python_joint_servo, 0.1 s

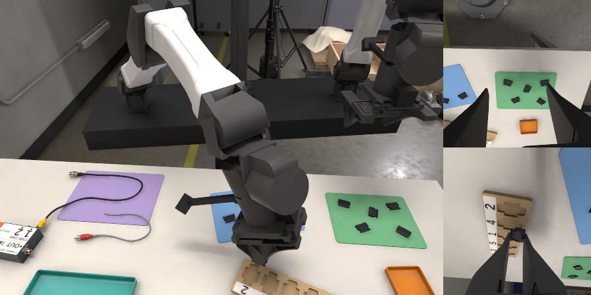R joints 28 54 55 47 79 -33, 545 -35 52, 26 36 -89, -88 46 -7, 17. L joints 16 11 94 73 91 14, 335 212 168, 3 1 -100, 4 100 1, 75. Camera 813 -111 513, -77 5 -64, 7 100 -1
right.servo_j([0.483, 0.948, 0.954, 0.818, 1.374, -0.580])
right.gripper.move(0.017)
left.servo_j([0.286, 0.200, 1.633, 1.279, 1.592, 0.246])
left.gripper.move(0.075)

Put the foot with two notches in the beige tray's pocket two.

right.servo_j([0.465, 0.984, 0.905, 0.840, 1.380, -0.572])
right.gripper.move(0.016)
